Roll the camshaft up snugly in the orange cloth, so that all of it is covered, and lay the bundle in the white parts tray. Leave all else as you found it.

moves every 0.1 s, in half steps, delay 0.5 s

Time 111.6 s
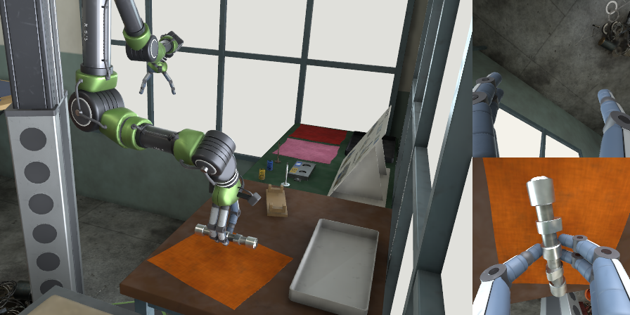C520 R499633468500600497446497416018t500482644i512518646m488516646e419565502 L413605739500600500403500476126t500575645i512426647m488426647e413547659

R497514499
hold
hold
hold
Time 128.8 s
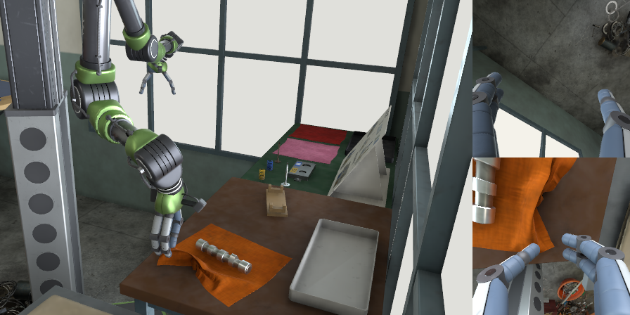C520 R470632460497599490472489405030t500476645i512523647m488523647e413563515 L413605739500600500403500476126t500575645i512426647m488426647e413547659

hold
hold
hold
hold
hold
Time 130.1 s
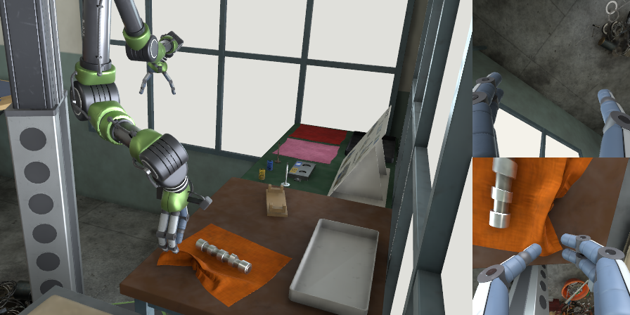C520 R471633462498600494475494403018t500483643i512518645m488518645e414563515 L413605739500600500403500476126t500575645i512426647m488426647e413547659

hold
Ri500502501
hold
Rt500498501
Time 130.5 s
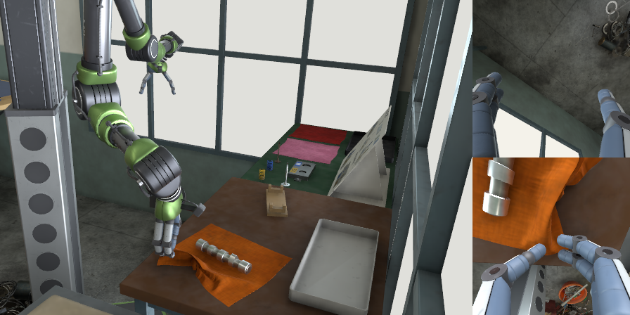C520 R468639464500600499480499402014t500485644i512516645m488516645e415563514 L413605739500600500403500476126t500575645i512426647m488426647e413547659

R498504496m500501501
Rt500497501m500502501
Rt500503501i500497501m500497501
R498504501t500504500i500496500m500496500
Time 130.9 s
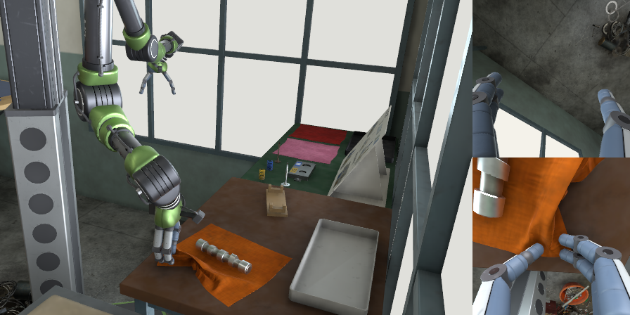C520 R468642464500600500480500402021t500481645i512519646m488518646e416563514 L413605739500600500403500476126t500575645i512426647m488426647e413547659

R500504504t500505500i500495500m500495500
R499504507t500505500i500495500m500495500
R499504507t500505500i500495500m500495500
R500504509t500505500i500495500m500495500
R500504509t500505500i500495500m500495500
R500502509t500504500i500495500m500495500
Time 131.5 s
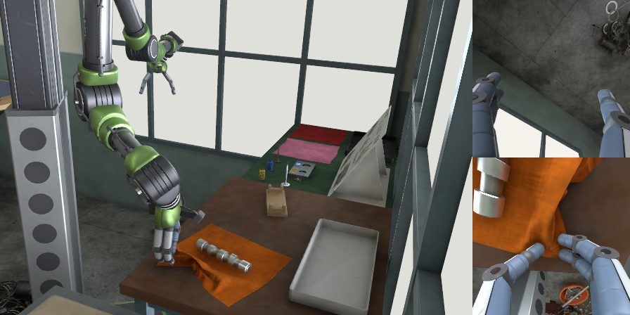C520 R468642464500600500480500402016t500483645i512516647m488516647e416563514 L413605739500600500403500476126t500575645i512426647m488426647e413547658

R500502509t500504500i500495500m500495500
Rt500504500i500495500m500495500
R499504503t500504500i500495500m500495500
Rt500505500i500495500m500494500
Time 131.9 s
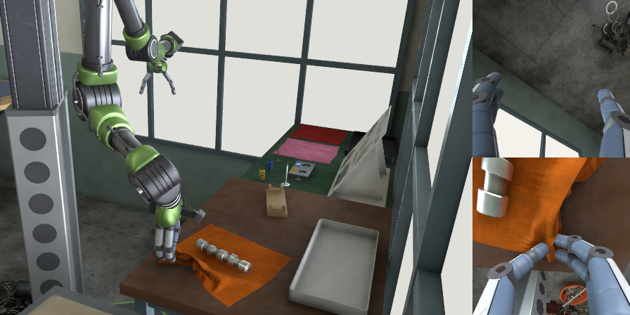C520 R468642466500600500480500402003t500489645i512510646m488510646e415563514 L413605739500600500403500476126t500575645i512426647m488426647e413547658

Rt500506498i500495498m500495498
Rt500519490i500484492m500484492
Rt500530480i500475485m500475485
Rt500532477i500472484m500472484
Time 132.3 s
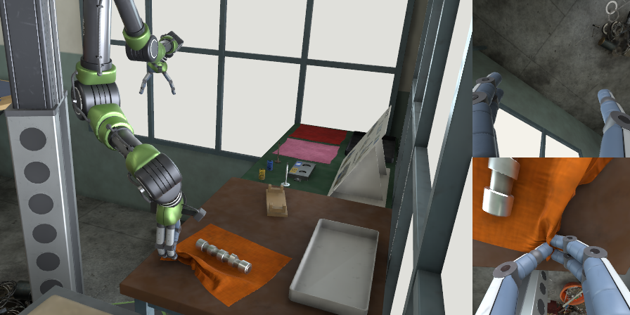C520 R469642467500600500480500402000t500493646i512506647m488506647e414563514 L413605739500600500403500476126t500575645i512426647m488426647e413547658

R499504498i500473484m500473484
hold
hold
R505486506496506504500
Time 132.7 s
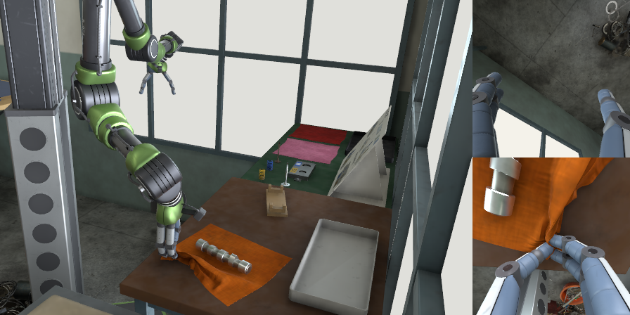C520 R469642467500600500480500402000t500495645i512505647m488504647e414563514 L413605739500600500403500476126t500575645i512426647m488426647e413547658

R511474512489512510500
R520458521483518515500
R522450527479522520500
R528450533477524521500
R534452537477526521500
R540460543479526520500
R542466548479526520500
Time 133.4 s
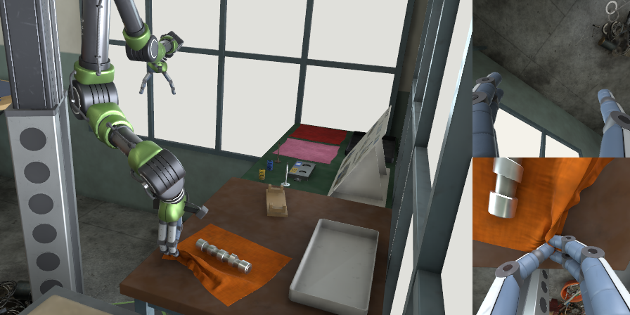C520 R470639469495600496476495403000t500495645i512505647m488504647e411562515 L413605739500600500403500476126t500575645i512426647m488426647e413547659

R545480553475526522500
R546494555473526522500
R543514554471524523500
R540528552471522522500
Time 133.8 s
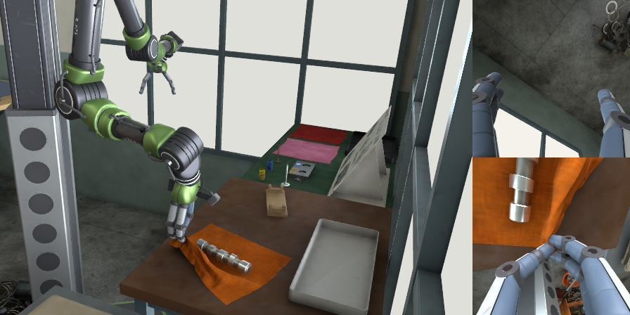C520 R474632474483597485465479408000t500495645i512505647m488503647e405562510 L413605739500600500403500476126t500575645i512426647m488426647e413547659

R534538545474516520500
R528544537477512516500
R521542528481506512500
R514538520486502507500
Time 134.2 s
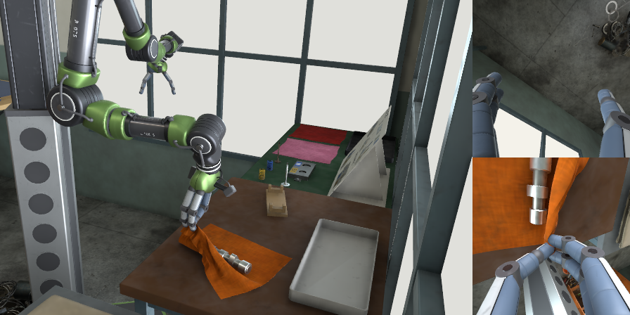C520 R481630482469591475458463418000t500495645i512505647m488503647e407563500 L413605739500600500403500476126t500575645i512426647m488426647e413547658

R508526512
R503516505496500502500
hold
hold
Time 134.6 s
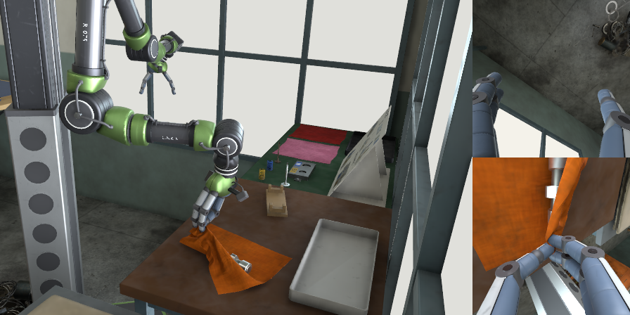C520 R486636488458584465456448427000t500496645i512505647m488503647e416565495 L413605739500600500403500476126t500575645i512426647m488426647e413547659

hold
hold
R500502500t500527482i500477487m500478487
Rt500510492i500493494m500494494
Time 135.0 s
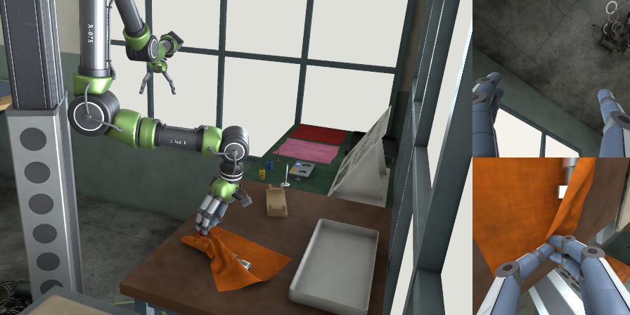C520 R487639490456581462457444429000t500496645i512505647m488503647e419566495 L413605739500600500403500476126t500575645i512426647m488426647e413547658

R504502503t500489499i500511499m500513499
R505500506t500481501i500518500m500518500
R510498511t500478502i500520501m500521501
R512494514t500487501i500512501m500512501
R514490518t500496501i500504501m500505501
R516486519t500499501m500500501
R519472511501502497500i500499500
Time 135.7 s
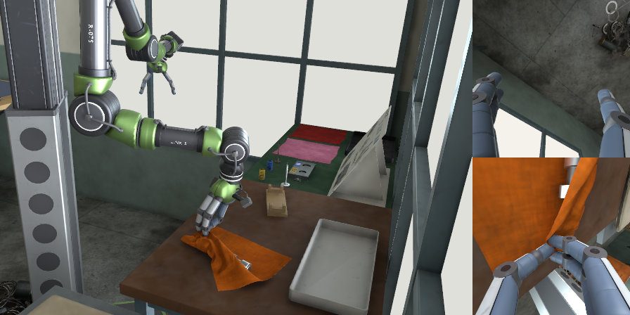C520 R487639490456581462457444429000t500491643i512509645m488508645e420566495 L413605739500600500403500476126t500575645i512426647m488426647e413547659

R524454499504506494500t500501500
R529442477508508489500
R533438454510510484500
R536448421514512479500
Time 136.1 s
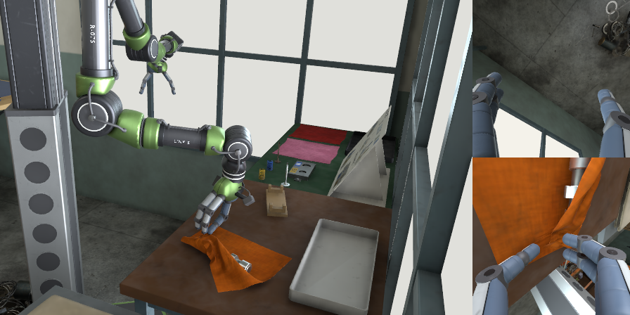C520 R489638492456581462457444429032t500475645i512524647m488524646e422566495 L413605739500600500403500476126t500575645i512426647m488426647e413547659

R538458393514512475500
R540470370517514471500
R540476358518516469500
R537486356518518469500
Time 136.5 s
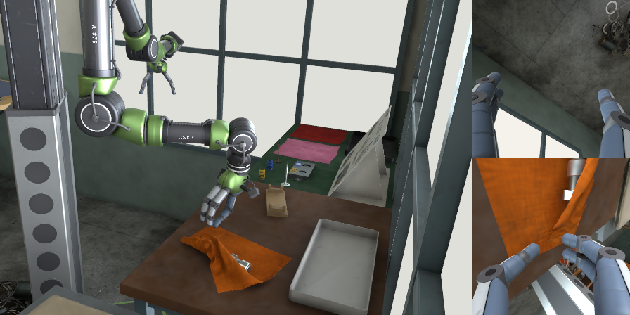C520 R493632492458584465454447429030t500476646i512523647m488523647e423566495 L413605739500600500403500476126t500575645i512426647m488426647e413547658

R531496357517520467500
R524506367515522468500
R518514376514522470500
R515516396512520474500
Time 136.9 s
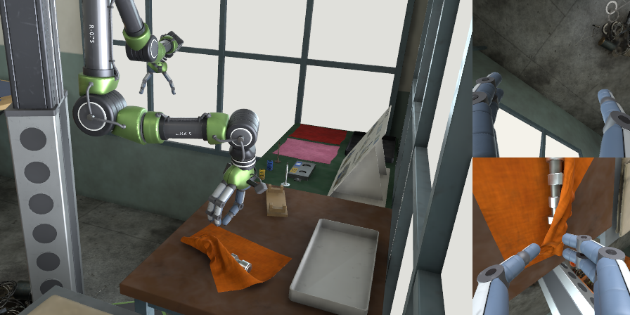C520 R499626478467591475443460429030t500476646i512523647m488523647e424566497 L413605739500600500403500476126t500575645i512426647m488426647e413547658

R510514419508516480500
R505510448
hold
R499502489501502497500
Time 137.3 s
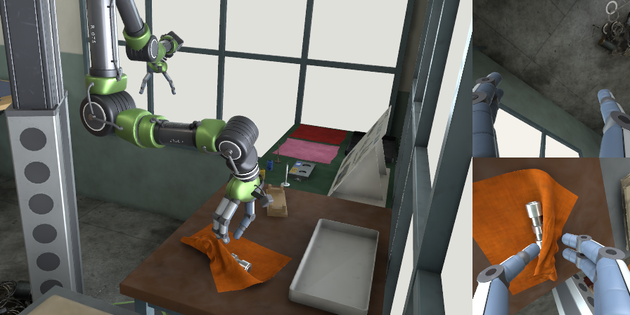C520 R505625457481597487430477433030t500476646i512523647m488523647e429566495 L413605739500600500403500476126t500575645i512426647m488426647e413547659

hold
hold
hold
R492512493503512496500t500504500i500496500m500497500
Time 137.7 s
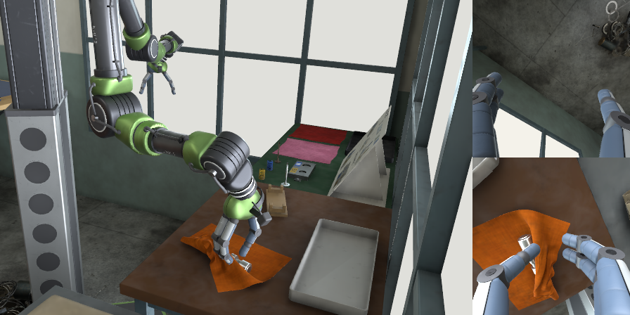C520 R507628445490599493423488438030t500476646i512523647m488523647e432566493 L413605739500600500403500476126t500575645i512426647m488426647e413547659

R486524489505526493500t500507498i500495499m500494499
R479540486508538489500t500503500i500497500m500497500
R477550485509542487500t500508497i500494498m500494498
R483558488507534487500t500499500i500500501m500501500
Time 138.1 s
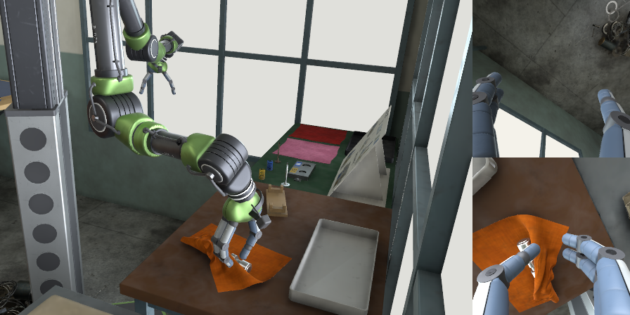C520 R507628445491599493422488438030t500476646i512523647m488523647e432566493 L413605739500600500403500476126t500575645i512426647m488426647e413547659

R487560491505522488500t500498501i500501501
R494554496m500502501
R496544497502504495500t500498501i500501500
R499528498
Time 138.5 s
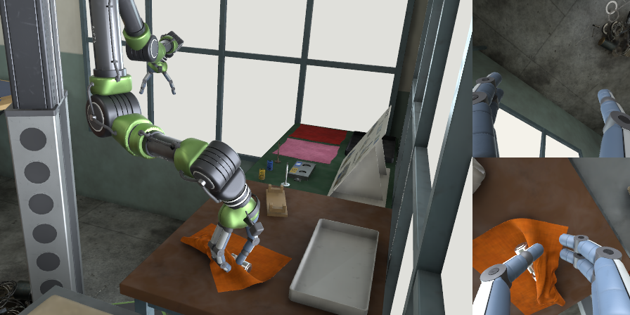C520 R505632443494600498413494450019t500482645i512518646m488518646e430566494 L413605739500600500403500476126t500575645i512426647m488426647e413547659

hold
hold
hold
Rt500499500
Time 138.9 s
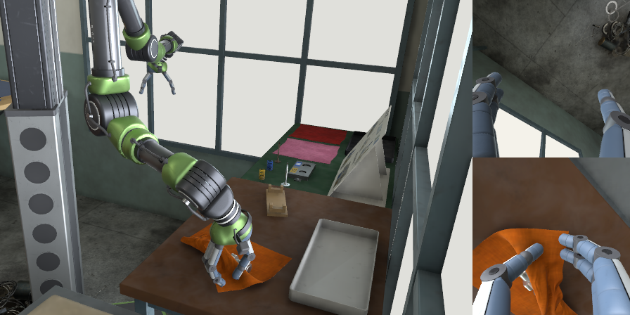C520 R503641443499600500409499459022t500480645i512519647m488519647e429566495 L413605739500600500403500476126t500575645i512426647m488426647e413547659

hold
Rt500503500i500496500m500496500
R500504500t500504500i500495500m500495500
R503504501
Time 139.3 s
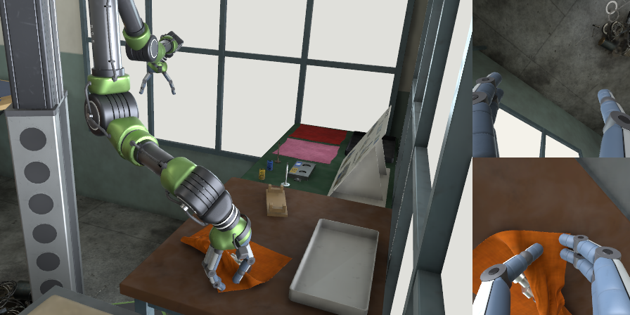C520 R504642443500600500409500459022t500480645i512519646m488519647e429566495 L413605739500600500403500476126t500575645i512426647m488426647e413547659

R505504502t500504500i500495500m500495500
R505502502t500504500i500496500m500496500
R508504503i500496500m500496500
R508504503t500503500i500496500m500496500
R508502503t500503500i500496500m500496500
R506502504t500503501i500496501m500496501
